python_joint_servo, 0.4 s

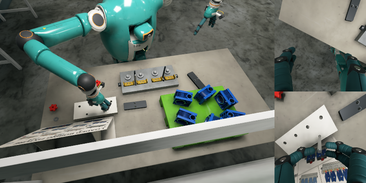R joints 53 102 -50 114 98 -76 -7, 370 -434 116, 0 0 -100, 81 58 1, 23, tips 0 -21 129, 12 20 131, -12 20 131. L joints 88 113 -68 130 -70 86 -51, 306 380 221, 0 1 -100, 1 -100 -1, 126, tips 0 75 145, 12 -74 147, -12 -74 147. Torso joints 471. Base. Camera 749 -436 822, -42 27 -87, 56 83 -1
right.servo_j([0.927, 1.778, -0.875, 1.990, 1.711, -1.321, -0.115])
right.gripper.move(0.023)
right.move_thumb(0.000, -0.021, 0.129)
right.move_index(0.012, 0.020, 0.131)
right.move_middle(-0.012, 0.020, 0.131)
left.servo_j([1.535, 1.971, -1.181, 2.272, -1.220, 1.503, -0.890])
left.gripper.move(0.126)
left.move_thumb(0.000, 0.075, 0.145)
left.move_index(0.012, -0.074, 0.147)
left.move_middle(-0.012, -0.074, 0.147)
torso.move(0.471)
base.move(0.000, 0.000, 0.000)

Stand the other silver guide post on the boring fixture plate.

right.servo_j([0.927, 1.779, -0.874, 1.991, 1.711, -1.321, -0.115])
right.gripper.move(0.011)
right.move_thumb(0.000, -0.016, 0.130)
right.move_index(0.012, 0.012, 0.131)
right.move_middle(-0.012, 0.012, 0.131)
